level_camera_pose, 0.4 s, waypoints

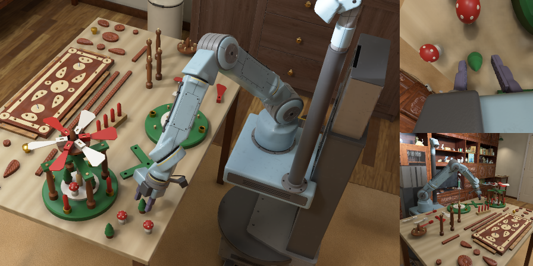R -67 1128 856, -27 94 -22, -64 0 77, 42. Base. Camera 1163, 5 69 72, 100 -8 0
R483782464473594478436500577042 B500500500

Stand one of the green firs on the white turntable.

R482785464473594478436500577042
